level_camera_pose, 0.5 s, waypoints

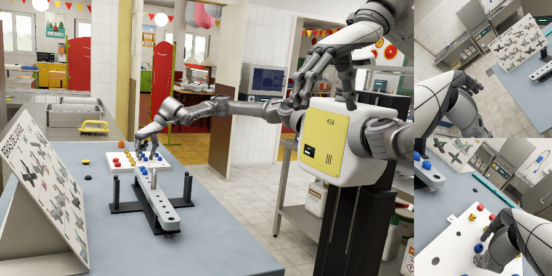R -219 405 1313, 0 100 0, -89 0 -46, 17, tips 15 28 134, 17 74 135, 7 47 80, -11 43 71. L 215 54 599, 0 100 0, 93 0 38, 104, tips 9 10 133, 25 -112 135, 7 -113 135, -11 -113 131. Base. Camera 440, 2 23 97, 100 -9 0
R445601578500600500411500454017t500500500i500500500m500500500r500500500 L554514400500600500593500538104t500500500i500500500m500500500r500500500 B500500500

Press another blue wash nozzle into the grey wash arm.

R445601578500600500411500455010t501505500i500497500m499501500r500500499
